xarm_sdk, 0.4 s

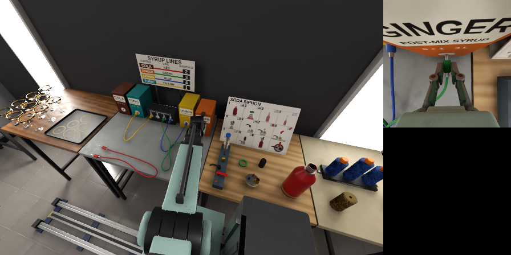R 135 -641 60, 0 -49 -87, -100 0 0, 17. Base. Head -73 45. Camera -21 93 857, 21 -68 -71, -96 -29 0
arm.set_servo_cartesian([135.3, -641.4, 60.2, 179.8, -29.6, -90.0])
arm.set_gripper_position(146)
base.move(0.0, 0.0, 0.0)
head.move(-73.1, 44.9)

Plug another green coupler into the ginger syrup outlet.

arm.set_servo_cartesian([134.9, -656.3, 59.4, 179.7, -29.9, -89.9])
arm.set_gripper_position(0)
head.move(-73.0, 44.9)
